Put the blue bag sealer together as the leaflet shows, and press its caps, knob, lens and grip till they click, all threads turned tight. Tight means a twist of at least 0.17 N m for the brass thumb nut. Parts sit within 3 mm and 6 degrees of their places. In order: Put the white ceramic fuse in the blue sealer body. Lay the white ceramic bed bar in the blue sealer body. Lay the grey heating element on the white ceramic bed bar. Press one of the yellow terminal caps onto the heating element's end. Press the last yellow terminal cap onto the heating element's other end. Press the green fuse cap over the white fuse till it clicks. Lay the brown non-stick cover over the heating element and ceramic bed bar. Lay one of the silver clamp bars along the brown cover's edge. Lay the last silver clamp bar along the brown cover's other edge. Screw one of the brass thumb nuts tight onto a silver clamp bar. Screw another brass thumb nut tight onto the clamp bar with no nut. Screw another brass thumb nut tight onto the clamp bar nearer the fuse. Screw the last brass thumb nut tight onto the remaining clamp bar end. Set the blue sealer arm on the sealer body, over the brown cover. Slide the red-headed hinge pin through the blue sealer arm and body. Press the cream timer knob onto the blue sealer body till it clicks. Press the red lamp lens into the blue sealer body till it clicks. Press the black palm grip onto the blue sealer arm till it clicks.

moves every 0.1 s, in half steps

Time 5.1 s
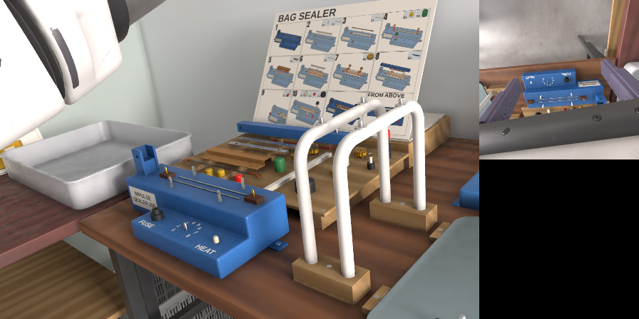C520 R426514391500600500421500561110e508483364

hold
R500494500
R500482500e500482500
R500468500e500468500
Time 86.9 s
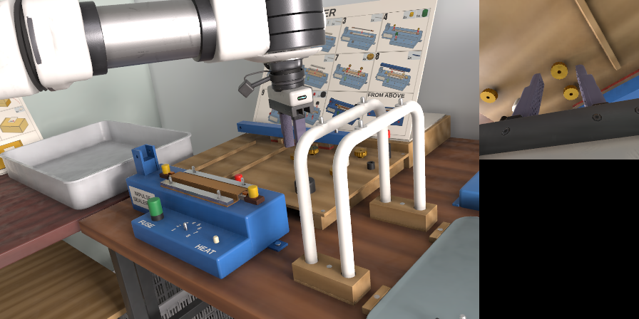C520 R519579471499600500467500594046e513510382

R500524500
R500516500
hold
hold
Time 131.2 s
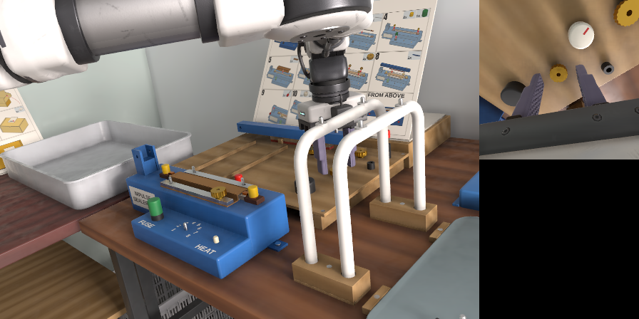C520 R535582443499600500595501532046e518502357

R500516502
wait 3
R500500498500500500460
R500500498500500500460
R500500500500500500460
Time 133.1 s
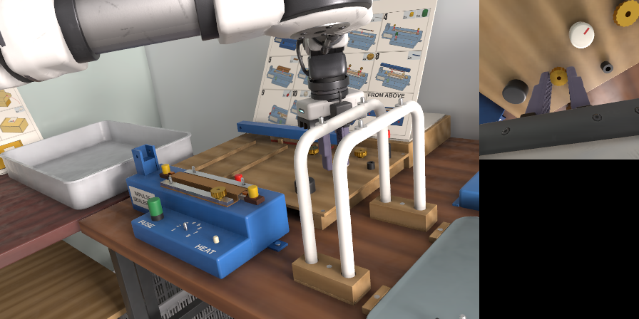C520 R535580443500600500595500533023e518501356

R481418492500464500500
R468428485500444500500
R460450482498430500500
R458472481498424500500
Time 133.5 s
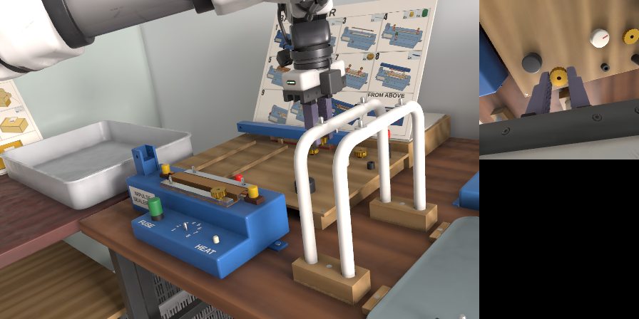C520 R527565440500600500571500570023e518493352

R457486479498422502500
R457494479500422502500
R457498479500422500500
R456500481500422500500e500508478
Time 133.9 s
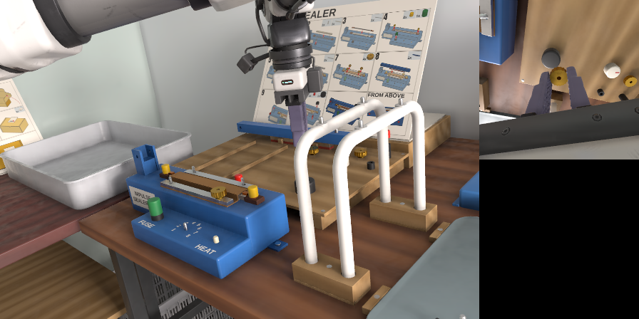C520 R520563436500600500529500596023e518492346

R456500481498422500500
R456500481498422502500
R457500479500422502500
R457500479500424500500
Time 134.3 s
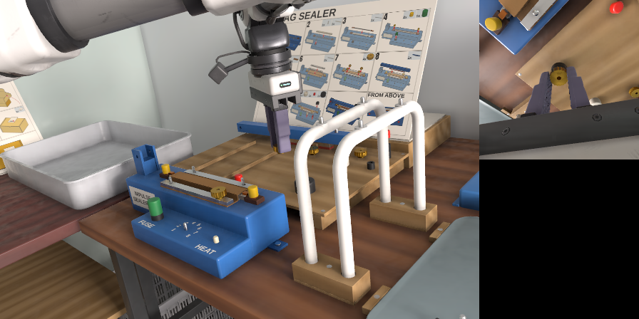C520 R509564431500600500466500594023e517493342

R457500479500422500500
R457502479498422500500
R455502479498422500500
R456502481500424500500
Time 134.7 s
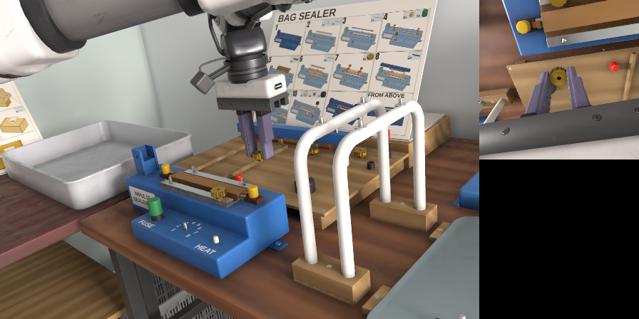C520 R500564427501600500420501560023e517493339

R460504480500426502500
R466508484500434502500
R470510487500448500500
R481514492498468500500
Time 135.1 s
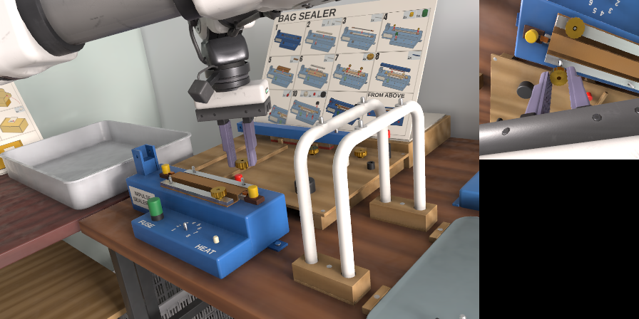C520 R493566423500600500402500521023e517494337

R491516495498484500500
R498510498
hold
R500500500
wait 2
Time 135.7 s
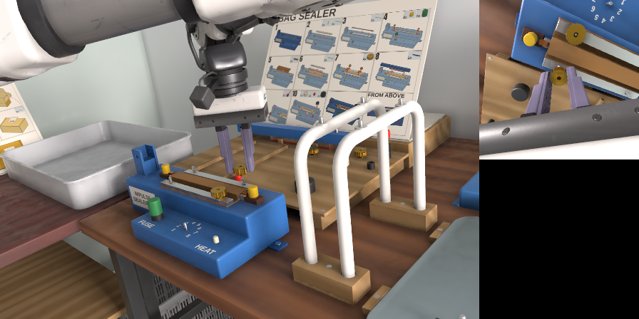C520 R493567423500600499402500517023e517495337

Re498482504
Re495452509
Re493438509
Re491440509
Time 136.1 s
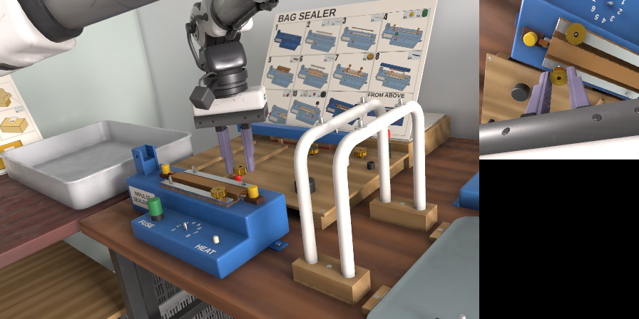C520 R493567423500600499402500517023e516487339

Re493458507
hold
R500500500
hold
hold
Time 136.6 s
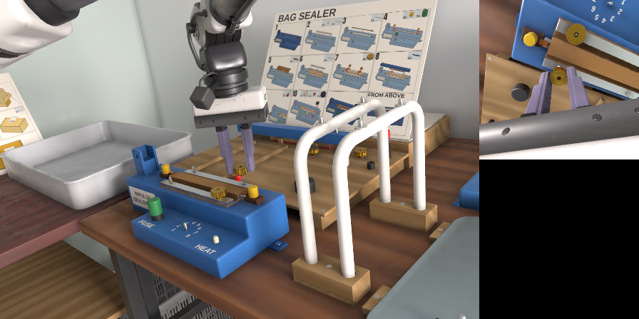C520 R493568423500600499402500517023e515482340

R500504500
R500510500
R500514500
R500514500
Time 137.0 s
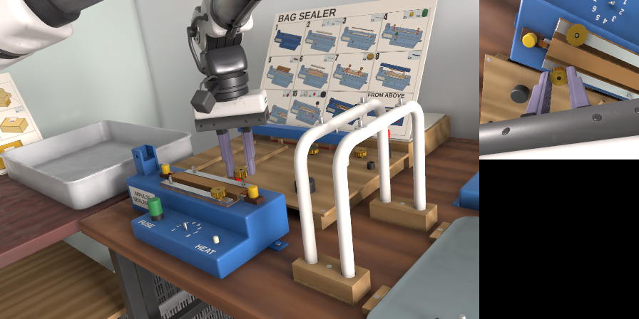C520 R493569423500600499402500517023e515483340

R500514500
R500512500
hold
hold
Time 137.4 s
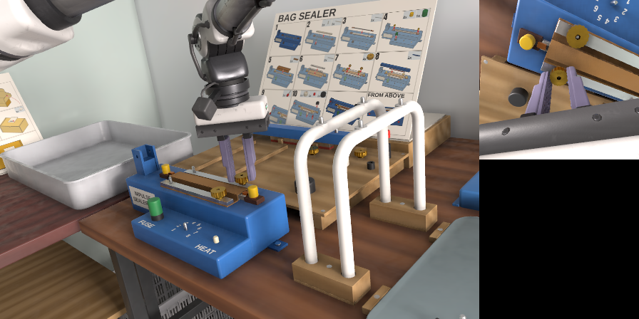C520 R493571423500600500402500517023e516484341

R500502500500544500500
R500502500500588500500
R500502500500608500500
R500502500500610500500
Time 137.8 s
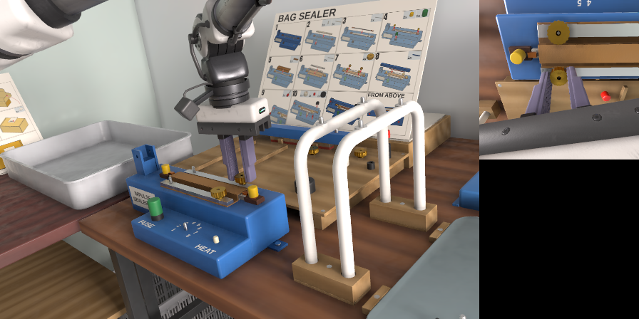C520 R493571423500600500422500563023e515483341

R500502500500610500500
R500502500500610500500
R500502500500610498500
R500502500500610498500
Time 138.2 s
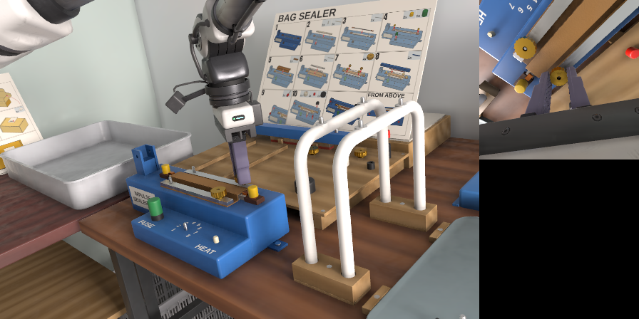C520 R493571423500600500491500600023e515481342

R500500500500610500500
R500500500500610500500
R500500500500610500500
R500500500500610500500
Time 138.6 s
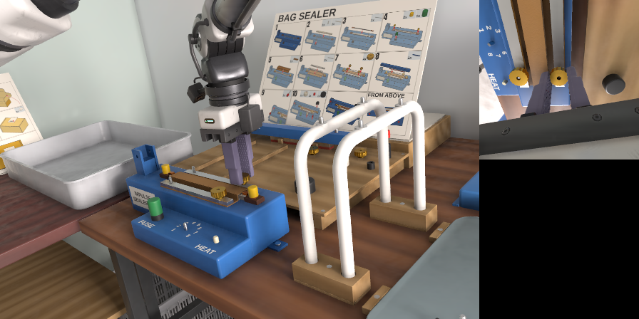C520 R493571423500600500565500576023e515479342

R500500502500610500500
R500500502500610500500
R500500502500610498500
R500500502500610498500e506518495
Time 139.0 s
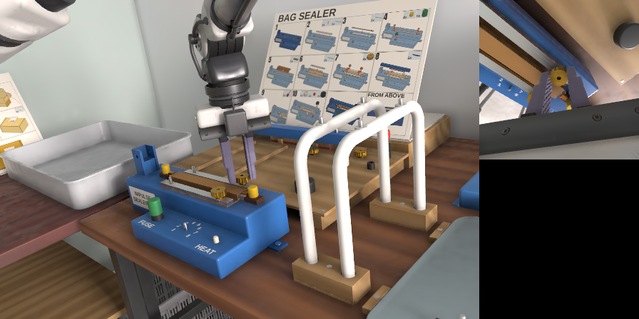C520 R493571423500600500599500517023e514476343

R502500502500610500500
R502500502502610500500
R502500502500610498500
R502500502500610498500
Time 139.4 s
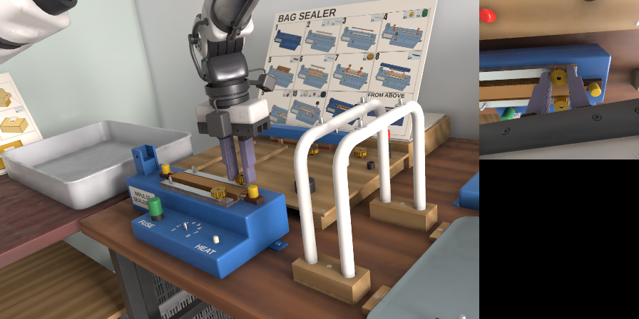C520 R493571423500600499574500433023e514478343

R502500502500610498500
R502500502500610498500
R502500502500610498500e505518493
R502500500500610498500e507528489
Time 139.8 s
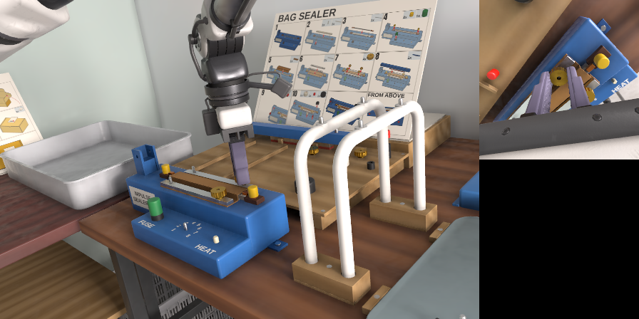C520 R493572423500600500514500401023e514477343

R502500500500610498500
R502500500500610500500
R502500500500610500500
R502500500500602498510
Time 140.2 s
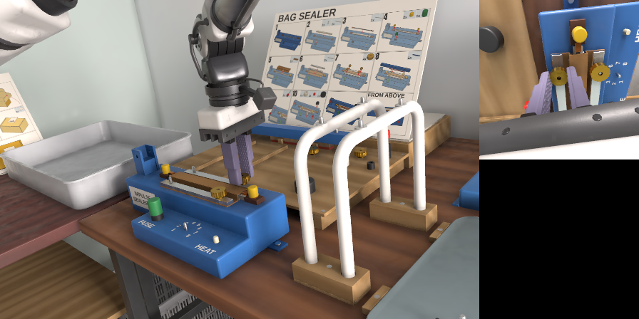C520 R493572423500600500431500427023e514478343

R502500500500566498508
hold
R502500500500504500500
hold
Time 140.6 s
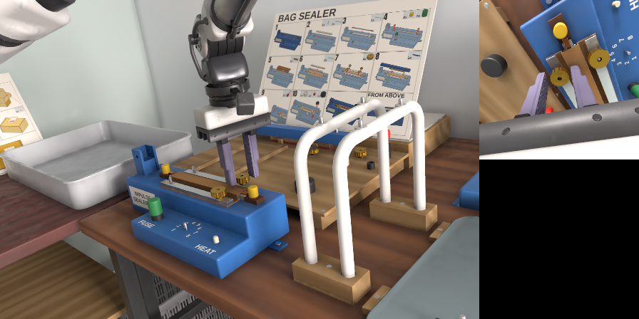C520 R493572423500600500413500450033e514476343

hold
hold
hold
R500500500500454500500
R500500500500406500500
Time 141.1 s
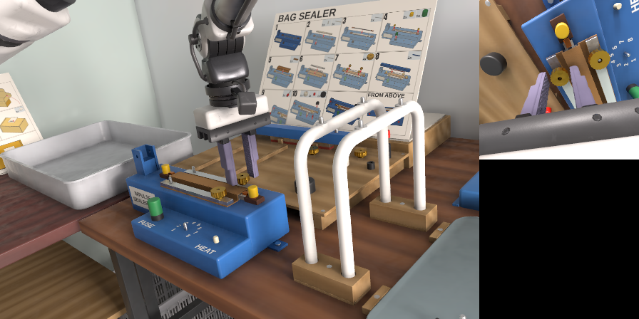C520 R493572423500600500420500440031e514477343

R500500500500386500500
R500500500500386500500
R500500500500386500500
R500500500500384500500
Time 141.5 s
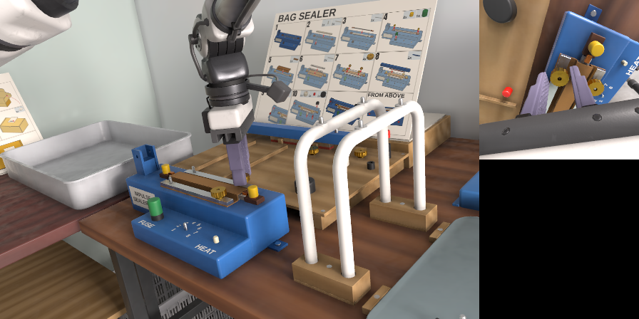C520 R493571423500600500490500401031e515479342

R500500500500384500500
R500500500500386500500
R500500500500386500500e504516496
R500500500500384500500
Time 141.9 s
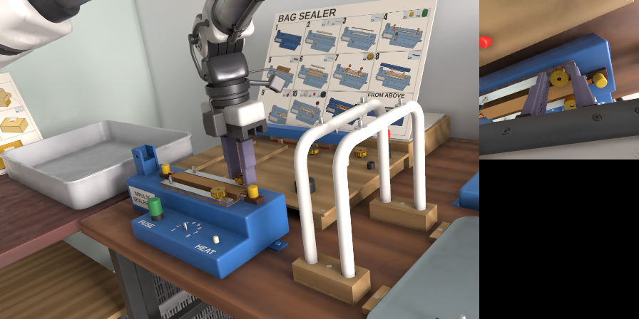C520 R493571423500600500567500426031e515482341

R500500500500384500500
R500500500500386500500
R500500500500386500500
R500502500500386500500
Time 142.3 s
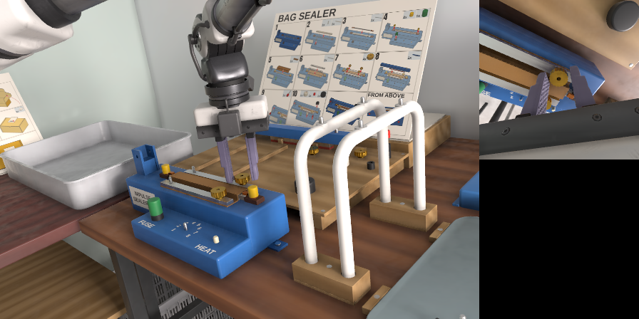C520 R493571423500600500600500500031e516483341

R500500500500384500500
R500500500500384500500
R500500500500386500500
R498500500500386500500e502514498
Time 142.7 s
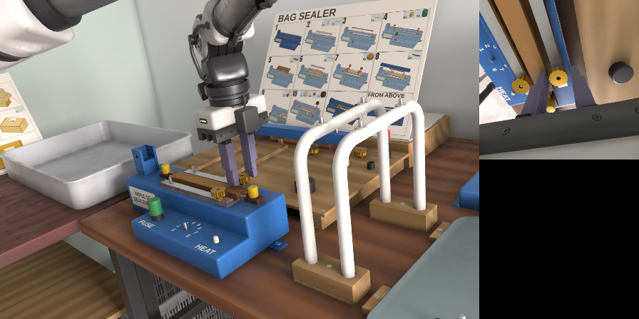C520 R493572423500600500567500574031e516485340

R500500500500384500500
R500500500498384500500
R500500500498386500500
R498500500500386500500
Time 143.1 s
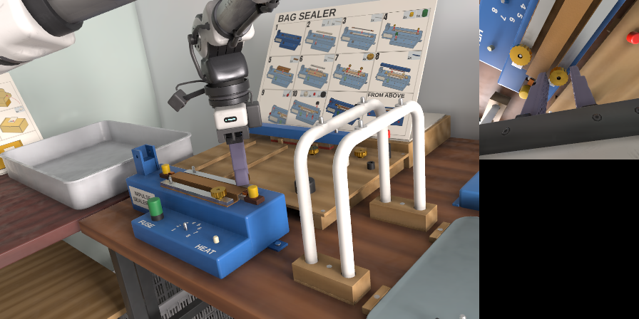C520 R493571423500600499490501600031e516487340

R500500500500384500500
R500500500500384500500
R500500500500386500500
R500500500500386500500
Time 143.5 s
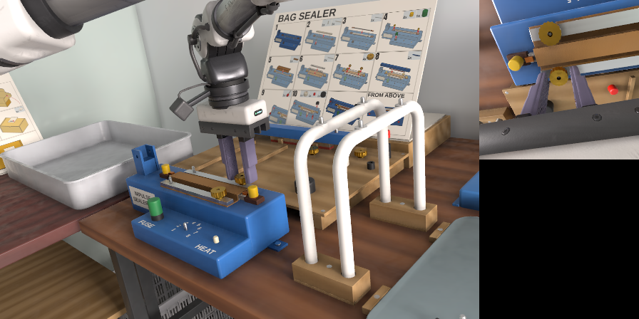C520 R493572423500600500420500559031e516488340

R500500500498386500500
R500500500498392500500
R500500500500430500500
hold
